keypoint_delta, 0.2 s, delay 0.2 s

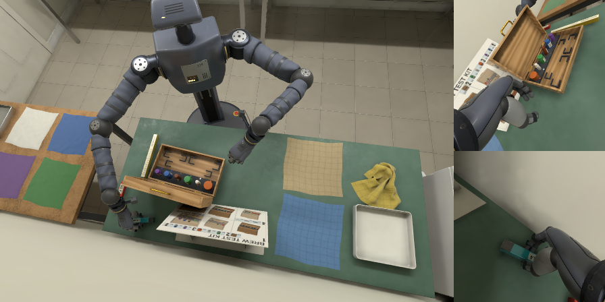R -540 1141 82, 20 97 9, 0 9 -100, 19, tips 15 29 125, 24 63 126, 7 64 125, -10 41 58, -21 40 54. L -44 987 349, 0 100 0, 82 0 57, 32, tips 15 -23 124, 23 -70 126, 6 -70 125, -10 -40 66, -21 -39 60. Base. Camera 1960, -9 93 35, 100 10 0

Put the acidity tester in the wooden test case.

R500471500500502485500499515t503519494i498491497m499493497r499501498l500501498 L500471500504500502497500497t500500500i500500500m500500500r500500500l500500500 B500500500
